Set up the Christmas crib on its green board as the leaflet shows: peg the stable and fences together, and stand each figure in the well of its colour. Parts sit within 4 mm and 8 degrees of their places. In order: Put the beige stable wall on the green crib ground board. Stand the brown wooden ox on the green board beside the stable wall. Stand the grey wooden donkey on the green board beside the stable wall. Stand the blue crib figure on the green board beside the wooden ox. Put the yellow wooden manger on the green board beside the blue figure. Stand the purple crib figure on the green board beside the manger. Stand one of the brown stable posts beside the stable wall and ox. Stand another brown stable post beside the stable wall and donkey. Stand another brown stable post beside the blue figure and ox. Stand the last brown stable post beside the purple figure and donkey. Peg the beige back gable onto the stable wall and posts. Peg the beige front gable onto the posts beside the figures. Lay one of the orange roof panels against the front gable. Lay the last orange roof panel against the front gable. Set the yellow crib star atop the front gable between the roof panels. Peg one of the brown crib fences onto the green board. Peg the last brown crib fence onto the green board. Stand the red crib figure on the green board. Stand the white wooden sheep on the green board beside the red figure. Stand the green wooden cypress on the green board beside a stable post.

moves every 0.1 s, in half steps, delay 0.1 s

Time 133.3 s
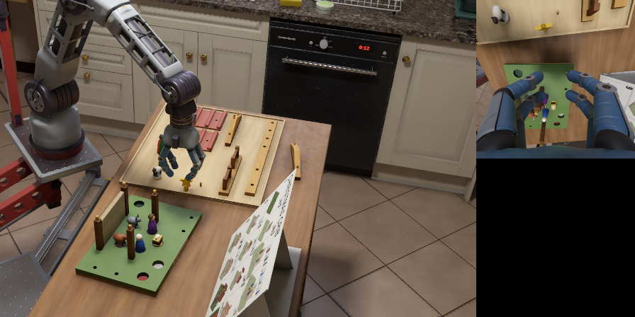C536 R483773621502600497596497474036t518474647i518526647m482525646r482475647e412672672

R612500589502490501500
R612500589502488501500
R612500589500488500500
R610502588501488498500
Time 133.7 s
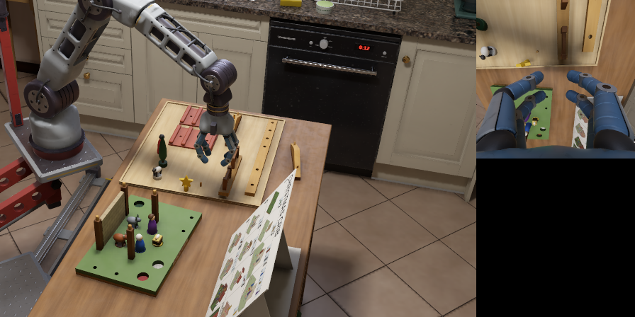C536 R506773638501600498598498481036t518474647i518526647m482525646r482475647e425678676

R610502588501488498500
R610500588503486499500
R612502589502486501500
R612504589500488500500
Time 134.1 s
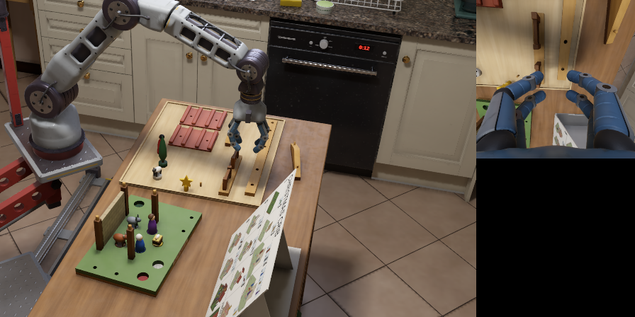C536 R529773656501600499600499490036t518474647i518526647m482525646r482475647e440687682

R612508589500490500500
R609516587501490498500
R608532584501490498500
R598554578500492500500
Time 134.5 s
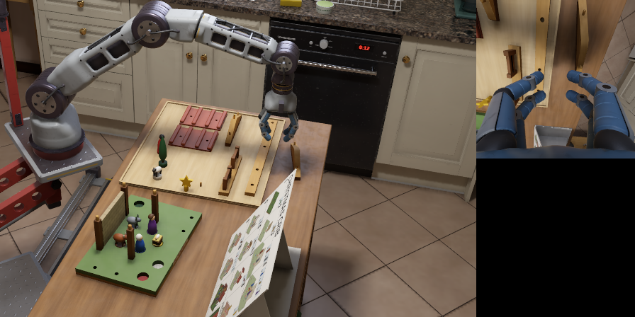C536 R551776674501600499600499497036t518474647i518526647m482525646r482475647e457705688

R585572568500494500500
R556574543
R530566523501498498500
R510544506
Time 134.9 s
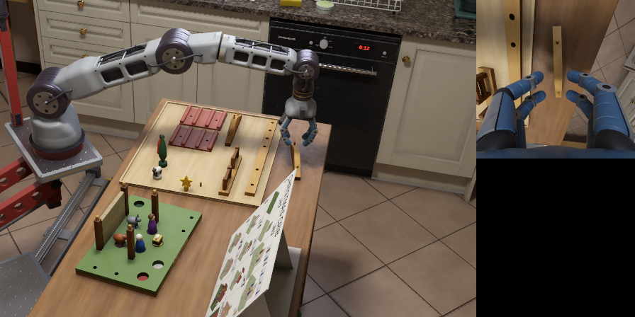C536 R563790683500600499600500500036t518474647i518526647m482525646r482475647e469724692

R505528503
hold
hold
hold
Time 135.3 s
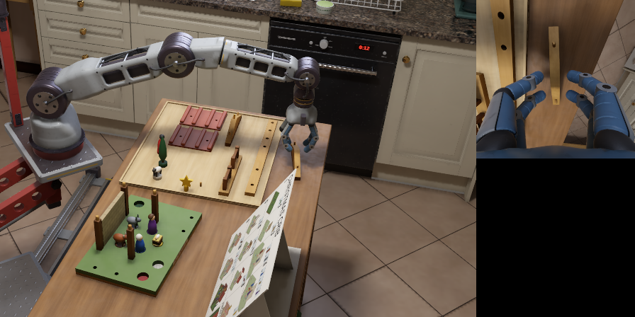C536 R564793684501600499600499500036t518474647i518526647m482525646r482475647e469726693

hold
hold
R500518500t500504500i500496500m500497500r500504500
R498536499t500505500i500495500m500495500r500505500
R500544500t500505500i500495500r500505500
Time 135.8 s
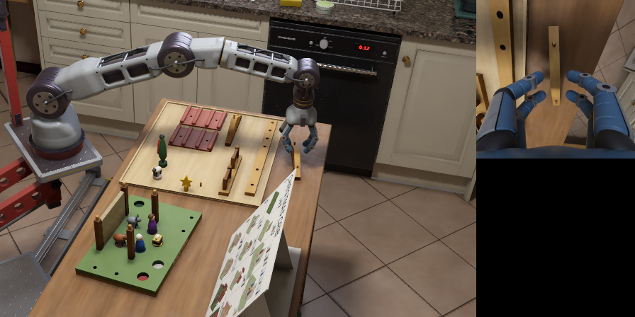C536 R564797684501600499600499500030t518477647i518523647m482523646r482477647e470726693

R500534500t500505500i500495500m500495500r500505500
R500522500t500505500i500495500m500495500r500505500
Rt500505500i500495500m500495500r500505500
Rt500505500i500495500m500495500r500505500
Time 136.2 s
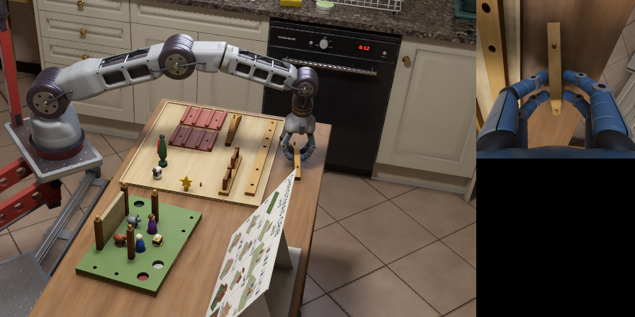C536 R564802684501600499600499500019t518483647i518518647m482518647r482483647e470727692

Rt500505500i500495500m500495500r500505500
Rt500501500i500494500m500499500r500506500
Rt500508496i500488495m500488495r500512495
Rt500516492i500477488m500477489r500523488
R500500500t500524488i500468481m500468482r500531481
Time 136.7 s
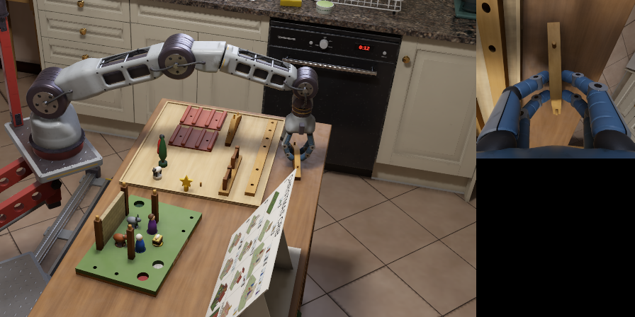C536 R564802684501600499600499500013t518485647i518515647m482516647r482486647e470727692

R500490500t500522489i500469483r500530483
R500474500
R495444497
R487418490
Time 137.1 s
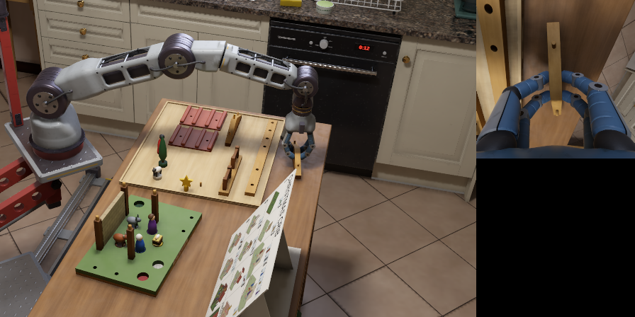C536 R564798684501600499600499500012t518486646i518514646m482515646r482487646e469725692

R468392476
R447386461500502500500
R422394443500506500500
R407414430502508501500
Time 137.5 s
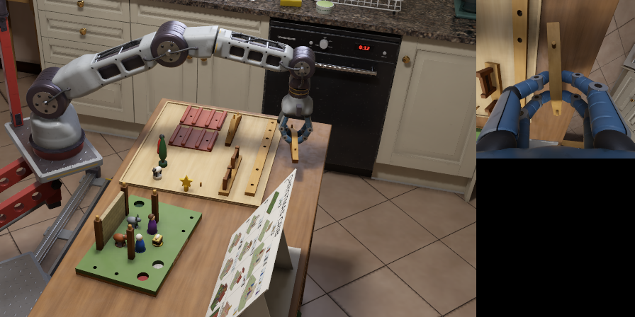C536 R556778678501600499600499499012t518486646i518514646m482515646r482487646e459707689

R393436421502508501500
R388450418499508502500
R385466416499508502500
R384476413499508502500
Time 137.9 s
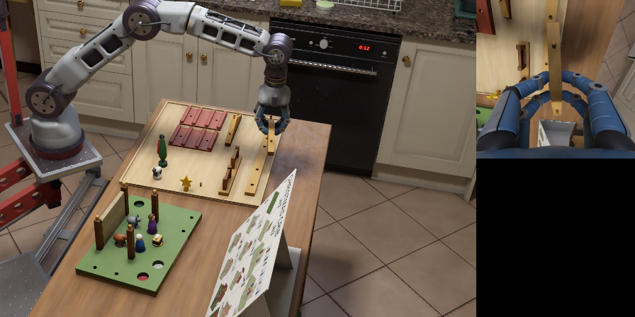C536 R534765663501600499600499494012t518486646i518514646m482515646r482487646e440687684

R381486411500510500500
R382490412499510502500
R382494412499510502500
R382498412499510502500
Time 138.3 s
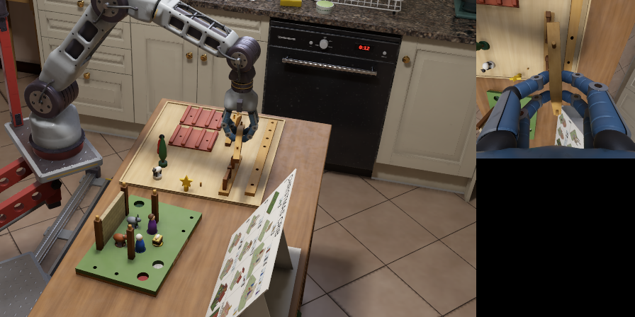C536 R510763645501600499599499487012t518486646i518514646m482515646r482487646e423676679

R381498411500512500500
R382500412501510503500
R382498412501510503500
R382498412499510502500
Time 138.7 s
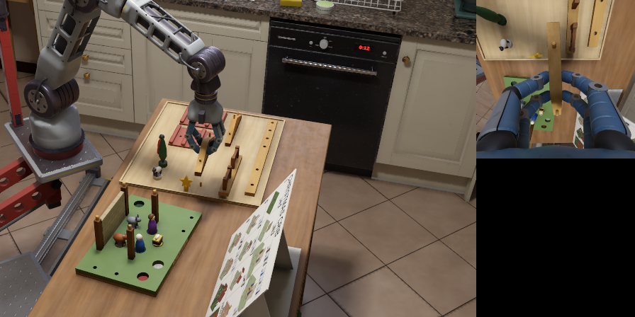C536 R486763627501600500598499480012t518486646i518514646m482515646r482487646e409670676

R381498411497510501500
R380500413499510502500
R382500412499508502500
R382498412499508502500
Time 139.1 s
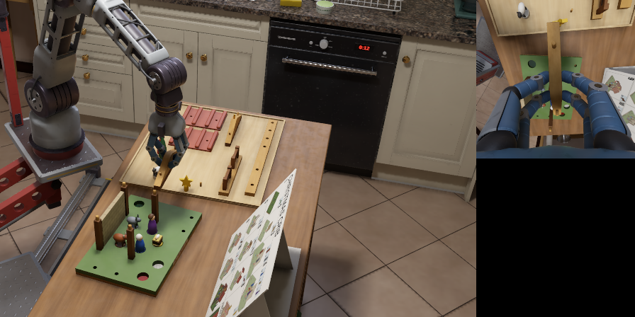C536 R462763610501600500596499473012t518486646i518514646m482515646r482487646e398668673

R384500413499506502500
R390502419499506502500
R413512435
R439520454499502502500
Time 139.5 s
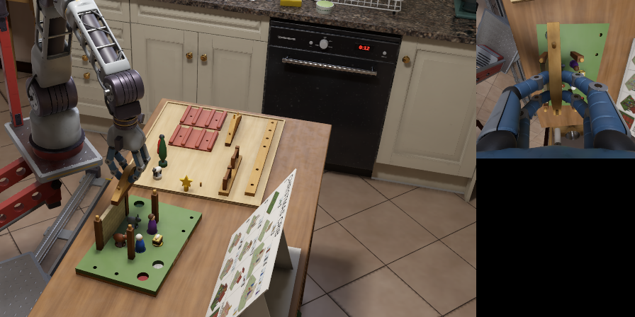C536 R439763593500600499595499469012t518486646i518514646m482515646r482487646e391667668

R471522475
R489518491
R500510500
hold
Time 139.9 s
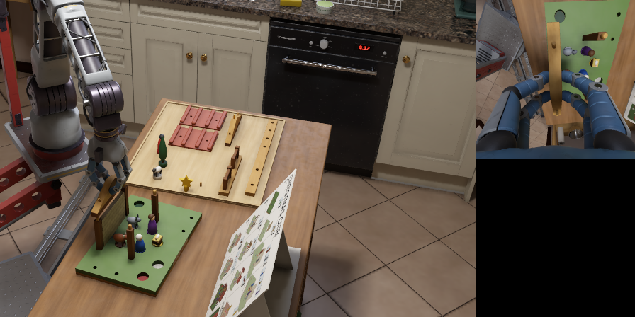C536 R433767589500600499595500469012t518486646i518514646m482515646r482487646e391668666

hold
R500500500500502500500
hold
R498502499498504499500
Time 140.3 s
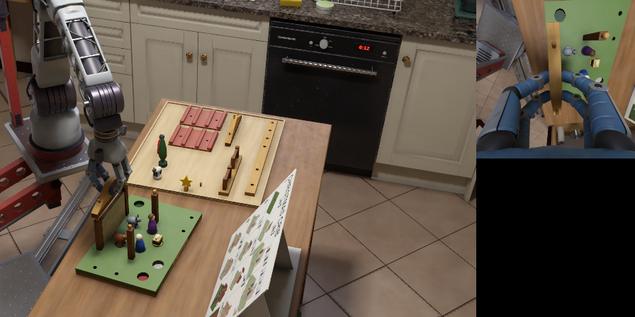C536 R433767589500600499595500468012t518486646i518514646m482515646r482487646e391668666

R498504499
R498506499
R501508498
R500510500
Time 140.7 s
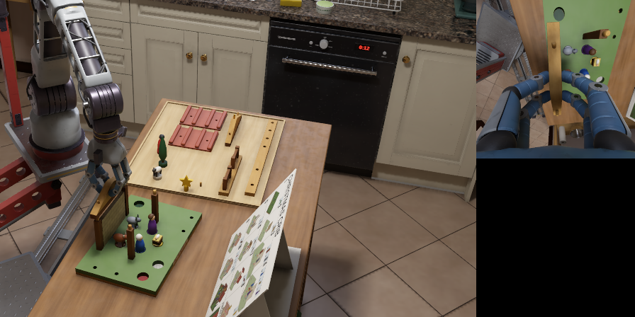C536 R433768589500600498594499467012t518486646i518514646m482515646r482487646e391668666

R500512500
R500512500
R500512500
R500510500
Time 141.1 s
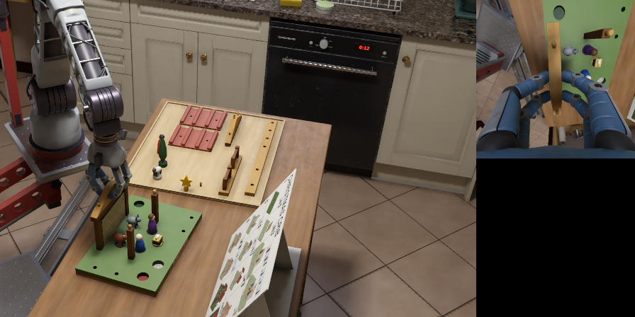C536 R433771589500600498594499467012t518486646i518514646m482515646r482487646e391669665

hold
R500502500
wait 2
Rt500511495i500483492m500484493r500516493
Rt500499500i500499500m500499500r500501500
Ri500501500m500501500r500499500
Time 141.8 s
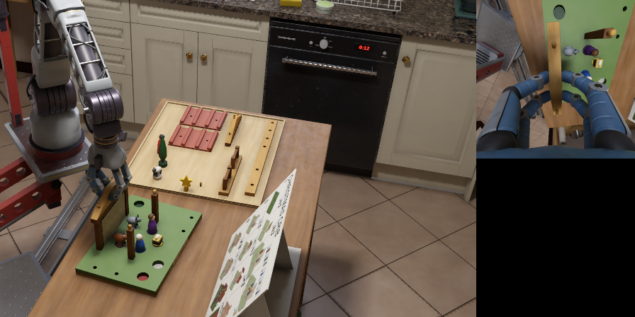C536 R433771589500600498594499467012t518486646i518514646m482515646r482487646e391669665

hold
R500500500t500500499
Rt500499500i500501500m500500499r500500499
Rt500495500i500505500m500504500r500495500
R500498500t500490500i500510500m500510500r500489500
R500492500t500488500i500512499m500513500r500486500
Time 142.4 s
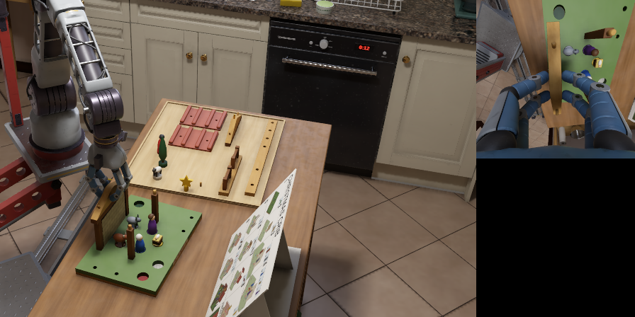C536 R433771589500600498594499467021t518481646i518518647m482519646r482483646e391669665

R502482504t500492500i500509500m500509500r500490500
R513472522m500504500r500495500
R527468544
R545476576
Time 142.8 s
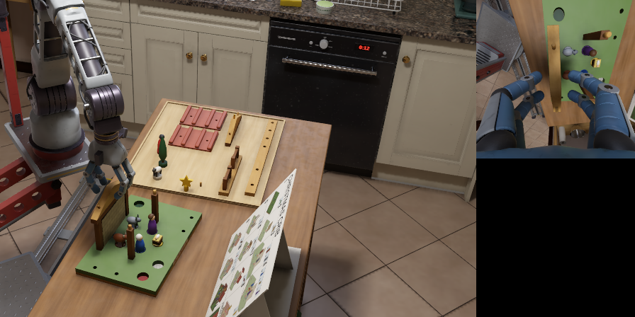C536 R434767591500600498594499467041t518472646i518528647m482529646r482471646e391667669

R559490599501498498500
R569496614501496498500
R571500618
R571500622502498501500
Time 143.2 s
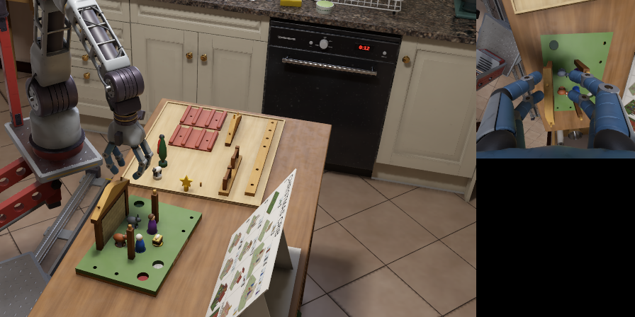C536 R447765611501600498595499468041t518472646i518529647m482529646r482471646e390664680

R571500622502496501500
R572500621
R572500621501496498500
R572500621503496499500
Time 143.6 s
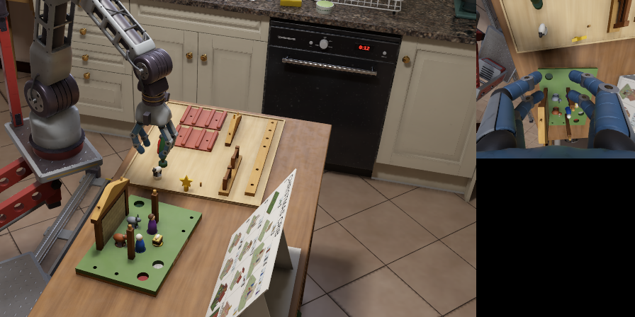C536 R461765635500600498595499470041t518472646i518529647m482529646r482471646e391663687

R572500621503496499500
R573502619503496499500
R572500621501496498500
R572500621503496499500
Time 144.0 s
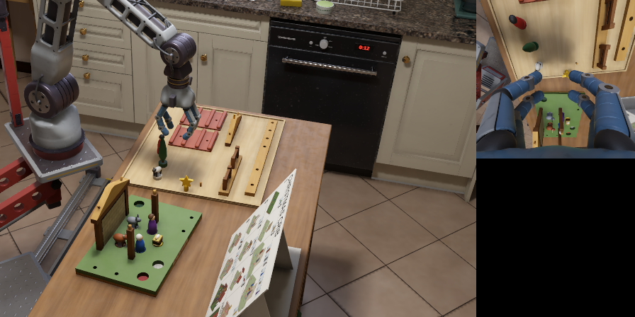C536 R476765660500600498596499473041t518472646i518529647m482529646r482471646e396664692

R572500621503496499500
R572502621503496499500
R573504622501496498500
R574508620501496498500
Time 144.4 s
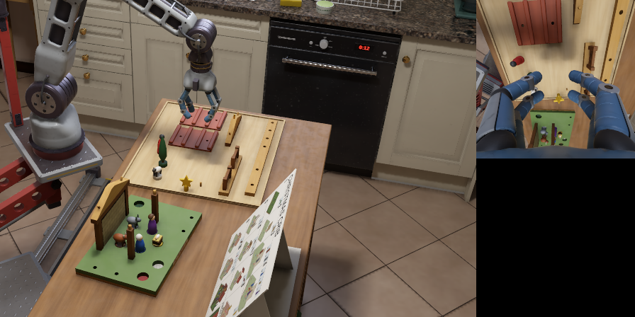C536 R490765684501600499597499476041t518472646i518529647m482529646r482471646e405666697

R573512619502496501500
R571524618502496501500
R569540614
R560562602501498498500
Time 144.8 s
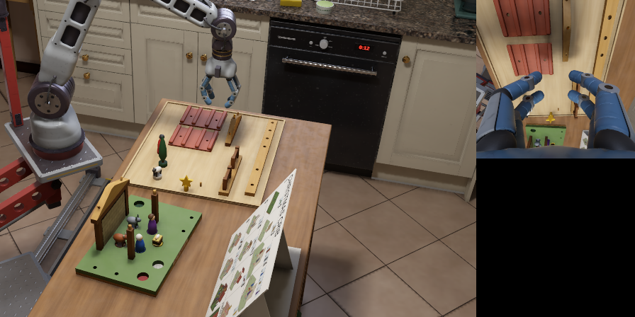C536 R505769708500600499598500478041t518472646i518529647m482529646r482471646e419672704

R550580584
R533580553
R518568528
R506544509
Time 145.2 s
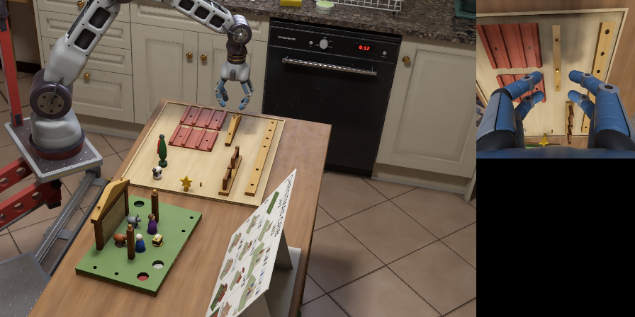C536 R514783723500600499598499479041t518472646i518529647m482529646r482471646e431679710

R502526504
R501510498
hold
hold
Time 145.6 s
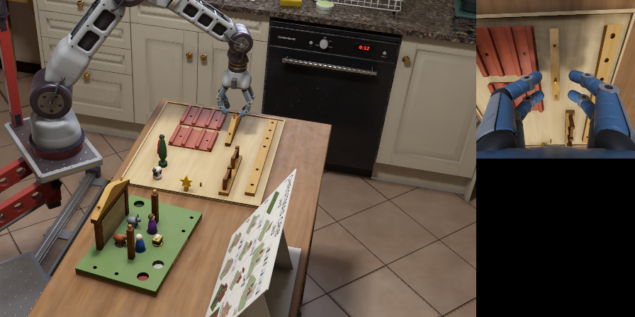C536 R515788724501600499598499479041t518472646i518529647m482529646r482471646e432680711

hold
R500516500t500501500i500498500r500501500
R500532500t500504500i500495500m500496500r500505500
R500548500
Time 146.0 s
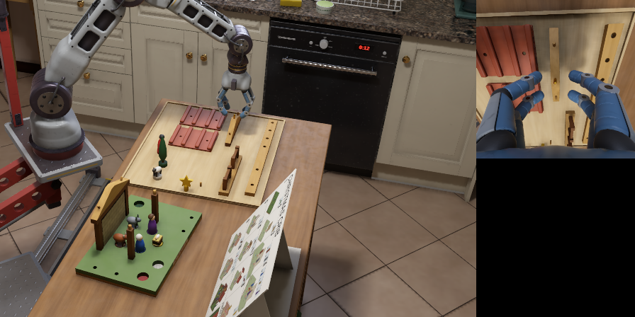C536 R515791724501600499598499479038t518473646i518527647m482528646r482472646e434681711

R498550499t500504500i500495500
R500544500t500504500i500495500m500496500r500504500
R500530500t500504500i500495500m500496500r500504500
R500514500t500504500i500495500r500504500
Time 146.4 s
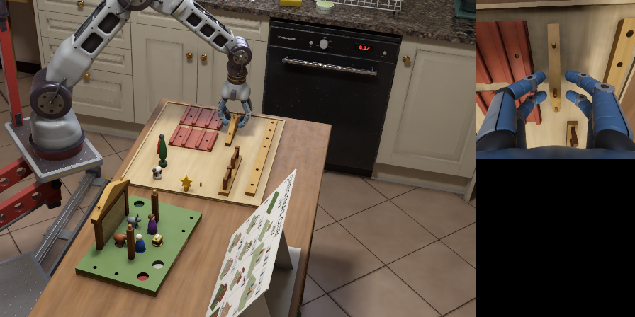C536 R515800724501600499598499479027t518478646i518521647m482523646r482478646e437684711

Rt500504500i500495500m500496500r500504500
Rt500504500i500495500m500496500r500504500
Rt500504500i500495500r500504500
Rt500504500i500495500m500496500r500504500
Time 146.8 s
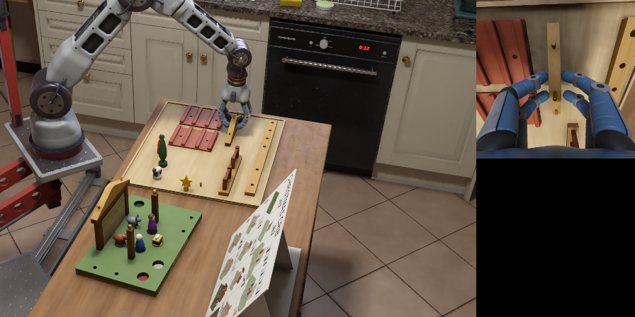C536 R515800724501600499598499479017t518483646i518516647m482519646r482482646e437684711

Rt500504500i500495500m500496500r500504500
Rt500499500i500500499r500505500
Ri500500499m500496500r500499500
R500492500t500501500i500497499m500501500r500501500
